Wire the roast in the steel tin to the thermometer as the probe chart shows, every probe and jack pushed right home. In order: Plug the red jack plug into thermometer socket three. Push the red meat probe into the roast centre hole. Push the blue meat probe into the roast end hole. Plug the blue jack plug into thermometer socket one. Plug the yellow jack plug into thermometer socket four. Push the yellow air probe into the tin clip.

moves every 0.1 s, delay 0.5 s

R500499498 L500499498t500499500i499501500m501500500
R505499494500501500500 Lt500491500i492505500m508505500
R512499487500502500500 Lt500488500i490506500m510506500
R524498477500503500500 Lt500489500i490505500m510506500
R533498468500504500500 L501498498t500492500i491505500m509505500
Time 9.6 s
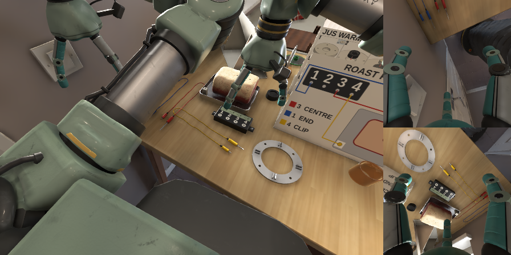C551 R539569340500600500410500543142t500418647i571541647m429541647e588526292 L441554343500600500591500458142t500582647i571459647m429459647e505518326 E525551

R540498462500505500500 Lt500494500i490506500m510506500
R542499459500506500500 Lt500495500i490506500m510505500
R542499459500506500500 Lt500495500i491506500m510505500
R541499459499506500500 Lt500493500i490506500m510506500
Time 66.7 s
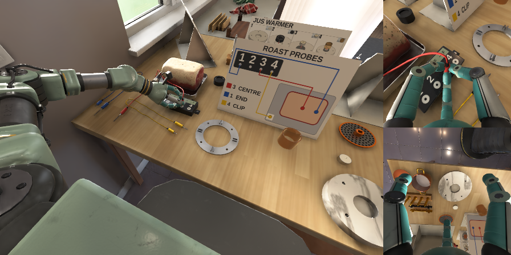C551 R629569256500600500436500577142t500418647i571541647m429541647e639537192 L486620387578560517548459422009t500512645i513496645m489494645e395560328 E525551

Lt503477486
Lt503477486
L499504499t503477486m509508493
L499505499t503477486
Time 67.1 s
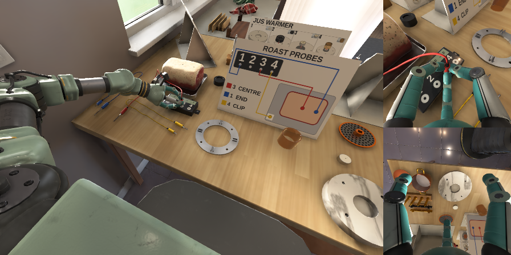C551 R629569256500600500436500577142t500418647i571541647m429541647e639537192 L486620387581556518547458422009t500512646i513496645m488494645e394562328 E525551

L499506498t503477486i475519479
Lt503477486m509507493
Lt503477486
L499506499t503477486
Lt503477486
Lt503477486
Lt503477486
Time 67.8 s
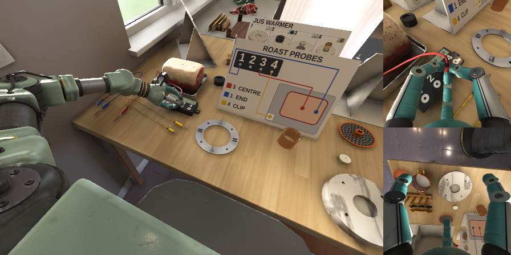C551 R630569256500600500436500577142t500418647i571541647m429541647e639537192 L486620387581556519547458422009t500512646i513496645m489495645e394562328 E525551

Lt503477486
Lt503477486
Lt503477486
Lt503477486
Lt503477486m508506494
Lt503477486
L500506499499500502500t503477486
L500505499499500505500t503477486i476520479
L501505499498501507500t503477486
L500505499498501508500t503477486
L500505499498501509500t503477486
L500505499498500508500t503477486
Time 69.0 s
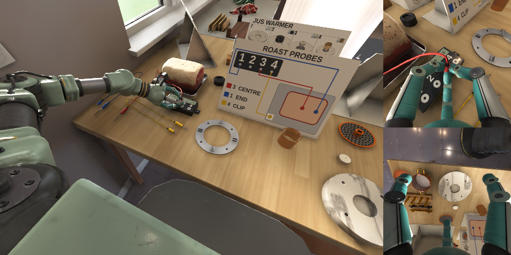C551 R630569256500600500436500577142t500418647i571541647m429541647e639537193 L486620388581556519547458423009t500512646i513496645m489495645e394562328 E525551

L499505499498500506500t503477486
Lt503477486
Lt503477486
L498506499t503477486
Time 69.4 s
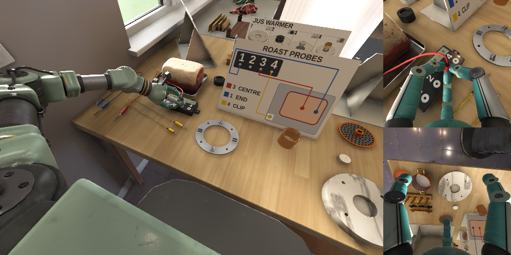C551 R630569256500600500436500577142t500418647i571541647m429541647e639537192 L486621387575563517551461423009t500512646i513496645m489495645e396558330 E525551

Lt503477486
Lt503477486m508505494
Lt503477486
Lt503477486
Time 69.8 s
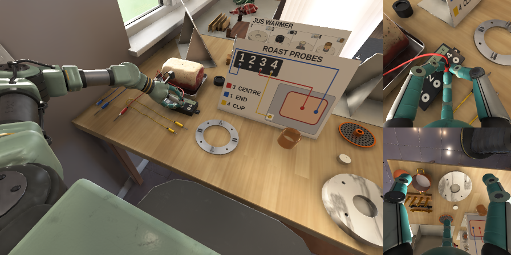C551 R629569256500600500436500577142t500418647i571541647m429541647e639537192 L487621387572568516553462424009t500512646i513496645m489495644e397557331 E525551

Lt503477486
Lt503477486
L499499499t501488494i487511491m504503497
L499498499499500505500t500501500i499500500m499500500
L499497499498500510500t500502500i501500500m499499500
L501497499497501515500t500503500i502499500m496498501
L503495500496500519500t500503500i503499500m496497501
L505494500495500525500m498499500
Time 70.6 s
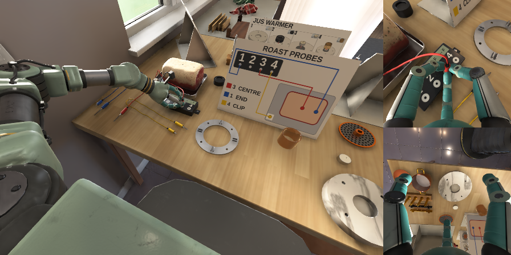C551 R630569256500600500436500577142t500418647i571541647m429541647e639537192 L487621387572568516553462424010t500512646i514496645m489494644e397557331 E525551

L505493501494500529500
L504493501494500531500t500502500i501499500m499499501
L503494501494499530500t500503500i500498500m498498501
L504494501494499527500i500497501m497498502
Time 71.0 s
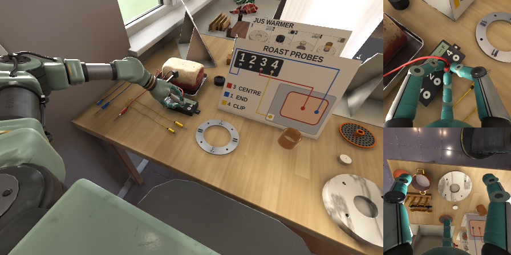C551 R629568256500600500436500577142t500418647i571541647m429541647e639537191 L487621387560579513558469425016t500516646i516494646m487493644e402551334 E525551

L503495501495500523500
L503496500496500519500i501498500m498498501
L501498499497500513500
L501499499498500507500i501498500
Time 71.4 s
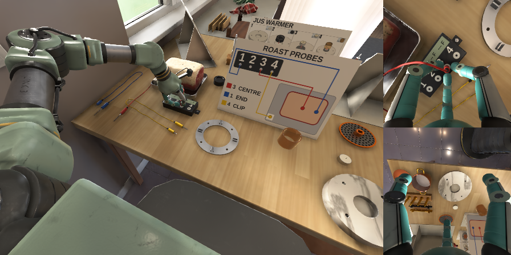C551 R629569256500600500436500577142t500418647i571541647m429541647e639537191 L487620387526596506567486427020t500518646i517493646m485492645e418540343 E525551

hold
L499499499
hold
hold
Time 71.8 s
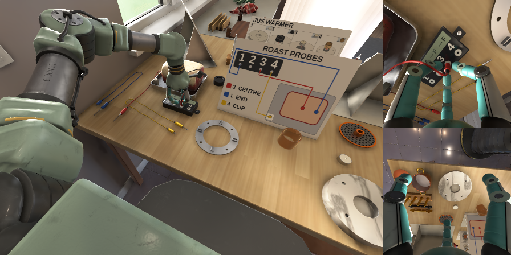C551 R629569255500600500436500577142t500418647i571541647m429541647e638537191 L487619387501600501569500427023t500520646i517491646m483490646e433535347 E525551

hold
Li500501500
hold
hold
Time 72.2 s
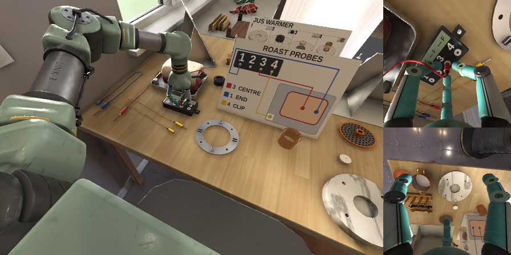C551 R629568255500600500436500577142t500418647i571541647m429541647e638537191 L487619387499600500569501427024t500520646i517489646m482490646e435535347 E525551

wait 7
L500498500t500496500i496502500m504502500
L502497500
Li496502500m504502500
Lt500496500i496502500m504503500
Li496502500m504503500
Lt500496500i496503500m504503500
Lt500496500i496503500m504503500
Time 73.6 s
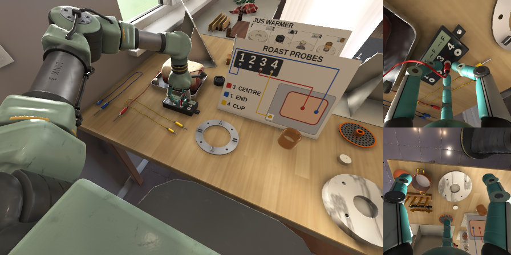C551 R629569256500600500436500577142t500418647i571541647m429541647e638537191 L488619387499600500569501427019t500517646i515491646m485491646e436535347 E525551

Lt500501501i500501500m501500500
Lt500489495i485509491m515509491
Lt500477486i472516478m528516478
Lt500470479i465520467m536520467
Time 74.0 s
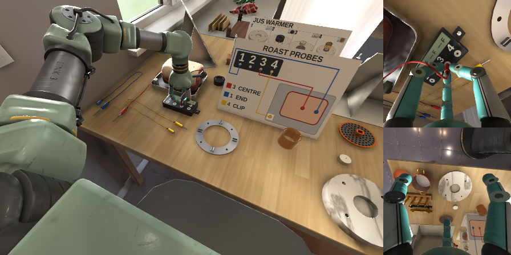C551 R629569255500600500436500577142t500418647i571541647m429541647e638537191 L488618387499600500569501427010t500513646i511493647m489494647e436535347 E525551

hold
hold
L498498499t500472481i467520469
hold
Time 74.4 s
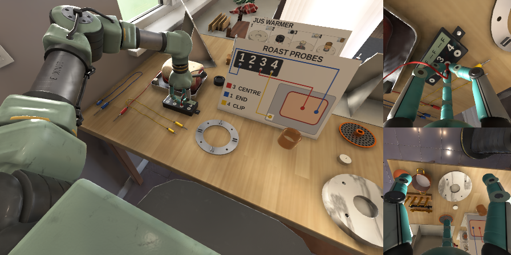C551 R629569255500600500436500577142t500418647i571541647m429541647e638537191 L488618387499600500569501427006t500511646i509495646m491495646e436535347 E525551

L498499499
L499500499
L498502498
L498504499
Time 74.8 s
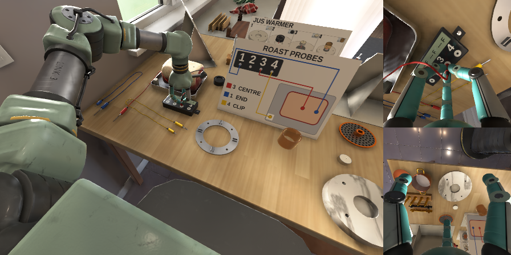C551 R629569255500600500436500577142t500418647i571541647m429541647e638537191 L488618387499600500569501427004t500510646i508495646m491494646e436535347 E525551

L498506499
L499508499
L499510499
L498511499
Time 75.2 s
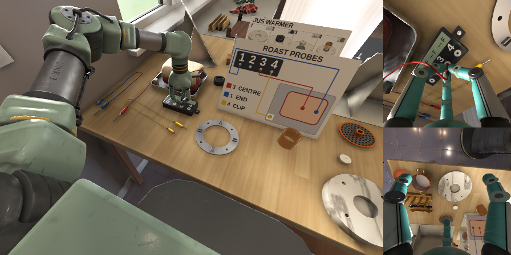C551 R629569255500600500436500577142t500418647i571541647m429541647e638537191 L488619387499600500569501427004t500510646i508495646m491494646e435535347 E525551

L498512499e504506501
Le504505501
hold
hold
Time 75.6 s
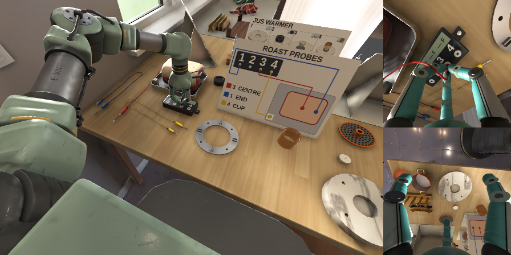C551 R629569256500600500436500577142t500418647i571541647m429541647e638537192 L488619388499600500569501427004t500510646i508495646m491494646e436536348 E525551

L498504499t500473481i467519470m534520469
L498501499t500480487i474515479m526516478
L498498499t500498497i494503495m506504494
L498494499t500510501i509495501m492496500
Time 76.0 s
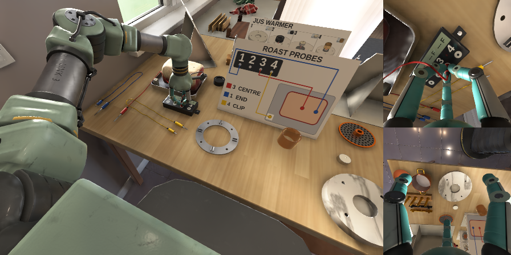C551 R629569256500600500436500577142t500418647i571541647m429541647e639537192 L488621388499600500569501427004t500510645i508495645m491494646e436536348 E525551

L499487499t500511501i511493501m490494501
L499477498t500511502i512493502m489494502
L497468498501499500500t500505501i506496501m494497501
L493460498500498500500t500501500i502499500m499499500
L486453499500497500500t500499500
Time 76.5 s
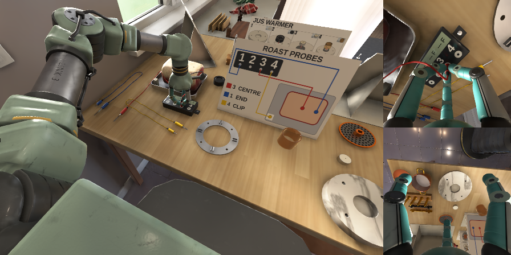C551 R629569256500600500436500577142t500418647i571541647m429541647e638537191 L488620387499600499569501427009t500514645i510494645m489494645e436536347 E525551

L478451499500496500500i499501500
L463463499500494500500t500499500e470489489
L450481498500492500500
L440499499499490500500
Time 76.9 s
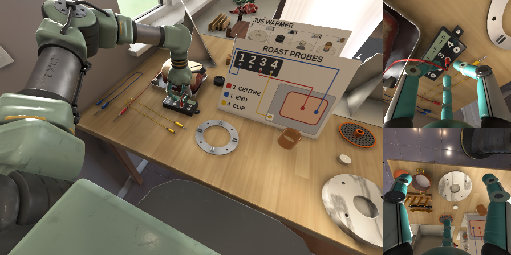C551 R629569255500600500436500577142t500418647i571541647m429541647e638537191 L487610387499600500569501428030t500523647i520488647m480489647e434530346 E525551

L439508499500491500500
L439514499500491500500
L440515498500491500500
L440515498500491500500
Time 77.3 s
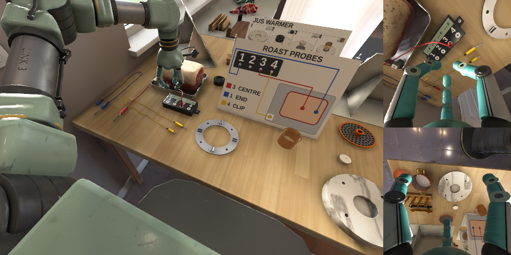C551 R629568255500600500436500577142t500418647i571541647m429541647e638537191 L475596387499600500574501433028t500522647i519489647m481489647e422524342 E525551

L440515498500491500500
L441518497500491500500
L443522498500491500500
L452527498500493500500e480522487
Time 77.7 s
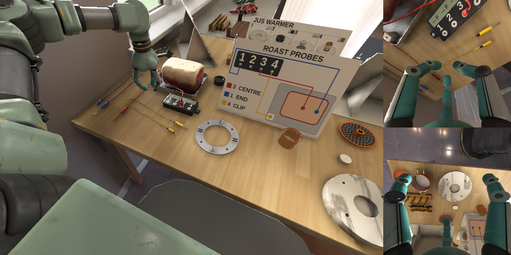C551 R629568256500600500436500577142t500418647i571541647m429541647e639537191 L453600387499600500582501443028t500522647i519489647m481489647e406528335 E525551

L463529498500495500500
L476525498500496500500
L485518499
L493509499
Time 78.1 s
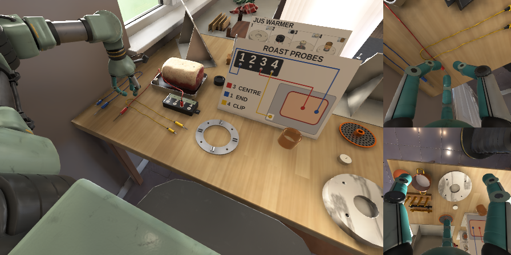C551 R629568256500600500436500577142t500418647i571541647m429541647e639537192 L431607387500600500588500453028t500522647i519489647m481489647e394535328 E525551

L497503499
hold
hold
hold
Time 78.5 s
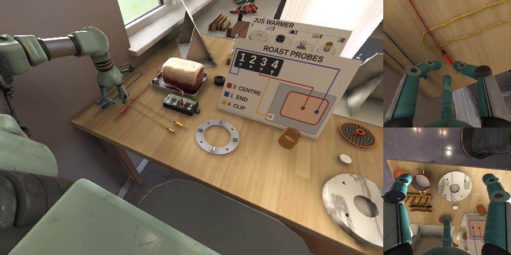C551 R630568256500600500436500577142t500418647i571541647m429541647e639537192 L420617386500600499591500458028t500522647i519489647m481489647e390541325 E525551

hold
hold
L501498499
hold
L501498499
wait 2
L501503499
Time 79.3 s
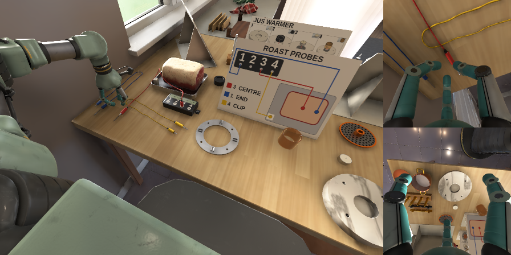C551 R629568256500600500436500577142t500418647i571541647m429541647e639537192 L420618386500600500591500458028t500522647i519489647m481489647e390541325 E525551

L501509499
L501516500500499500500
L501519500
L501520500
L501517499
L500513499
